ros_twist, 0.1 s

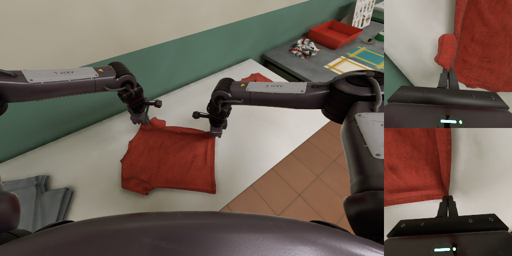R 519 -104 49, 16 -2 -99, 98 -9 16, 2. L 561 217 85, 16 -2 -99, -98 8 -16, 3. Base. Head 0 54. Camera 130 1 640, 58 0 -82, 0 -100 0

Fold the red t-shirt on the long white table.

right_twist: {linear: {x: -0.059, y: 0.000, z: 0.013}, angular: {x: -0.04, y: -0.40, z: -0.01}}
right_gripper: {position: 0.001}
left_twist: {linear: {x: -0.105, y: 0.014, z: 0.018}, angular: {x: -0.05, y: -0.37, z: -0.03}}
left_gripper: {position: 0.000}
cmd_vel: {linear: {x: 0.000, y: 0.000}, angular: {z: 0.00}}
head: {pan: 0.00, tilt: 0.00}
